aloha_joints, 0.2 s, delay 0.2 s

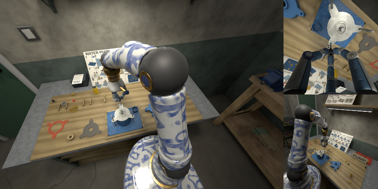R joints -19 16 3 104 -1 61 -68, 451 155 179, -1 0 -100, 0 100 0, 11, tips 0 -14 147, 13 7 147, -10 6 146. Torso joints 524. Base. Camera 14 131 704, 62 -17 -77, -26 -97 0
[-0.337, 0.271, 0.046, 1.820, -0.012, 1.066, -1.186, 0.08, 0.000, -0.014, 0.147, 0.013, 0.007, 0.147, -0.010, 0.006, 0.146, 0.524, 0.000, 0.000, 0.000]

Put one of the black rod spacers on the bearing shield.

[-0.379, 0.322, -0.002, 1.884, 0.003, 0.951, -1.199, 0.00, 0.000, -0.007, 0.144, 0.004, 0.001, 0.143, -0.004, 0.002, 0.143, 0.525, 0.000, 0.000, 0.000]
